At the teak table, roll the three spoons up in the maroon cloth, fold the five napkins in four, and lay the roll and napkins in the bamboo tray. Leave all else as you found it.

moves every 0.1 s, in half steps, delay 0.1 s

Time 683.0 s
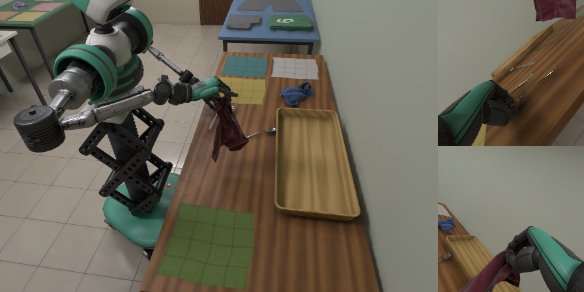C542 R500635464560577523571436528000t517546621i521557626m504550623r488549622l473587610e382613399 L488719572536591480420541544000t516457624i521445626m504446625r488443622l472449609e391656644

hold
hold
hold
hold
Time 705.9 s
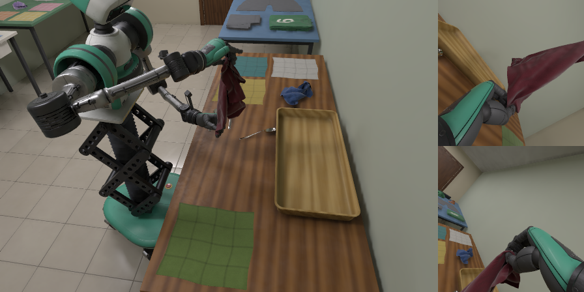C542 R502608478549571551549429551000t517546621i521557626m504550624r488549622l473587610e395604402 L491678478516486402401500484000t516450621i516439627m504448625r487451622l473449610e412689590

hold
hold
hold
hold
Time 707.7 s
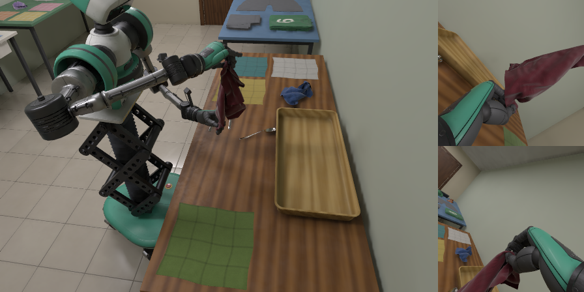C542 R502610475550571550550429550000t517546621i521557626m504550624r488549622l473587610e392606401 L491676480517490402402504482000t517449620i516439627m504449624r487451622l473449610e414688593

R491526453498508501500 L507462530519494485500
R489528449498508501500 L505458531523494483500
R489532445500508500500 L504454534524494481500
R489534445501508502500 L505452536526492480500
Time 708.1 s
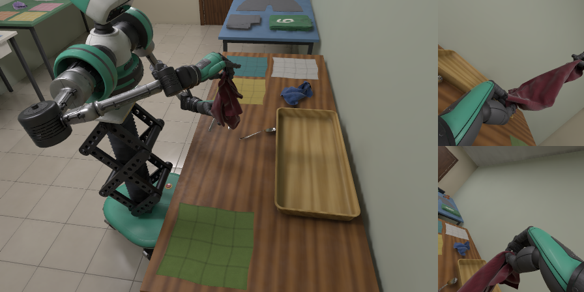C542 R500615465552571547552429548000t517546621i521557626m504550624r488549622l473587610e386611400 L492669486520502402403516480000t517449620i516439627m504450624r487451622l473449610e422684603

R491536444501510502500 L506452533527492479500
R490536447500510500500 L505450531527492479500
R490538451500510500500 L505448531527492479500
R490536455498508501500 L503448528527492479500
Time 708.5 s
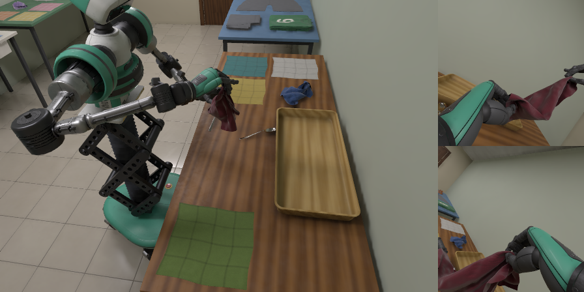C542 R498622454555571545555429544000t517546621i521557626m504550624r488549622l473587610e379616399 L494660493527517405408534479000t517449620i516439627m504450624r487451622l473449610e431676612

R493534461498508501500 L505450522527492479500
R494534467500508500500 L503452519527494482500
R495534478500508500500 L503454514525494483500
R497530486500508500500 L502456508523494483500
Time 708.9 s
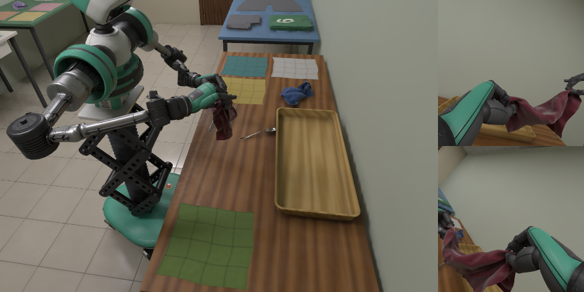C542 R497629446557571541558429541000t517546621i521557626m504549624r488549622l473587610e375620400 L495651498536530412415550483000t517449620i516439627m504450624r487451622l473449610e438668617

R497530495500508500500e491518505 L501456502520494483500
R500530500500508500500e490520503 L500456496520494483500
R500530504500508500500 L501454493523494483500
R500532504500508500500 L502452490525494483500
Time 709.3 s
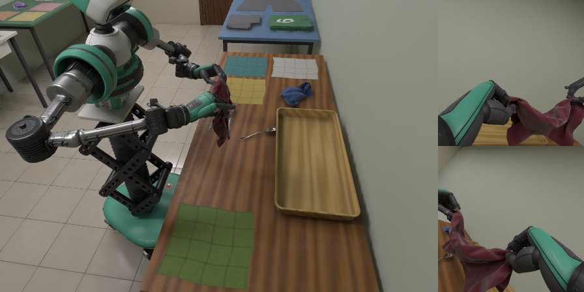C542 R497635444560571538560429538000t517546621i521557626m504549624r488549622l473587610e372624401 L495643499543538418422562488000t517449620i516439627m504450624r487451622l473449610e445663617

R500534504500508500500 L501450488525492483500
R499536507500508500500 L500448487524492481500
R499536507500508500500 L501446484524492481500
R499536507500508500500 L502446483524494481500e533480460
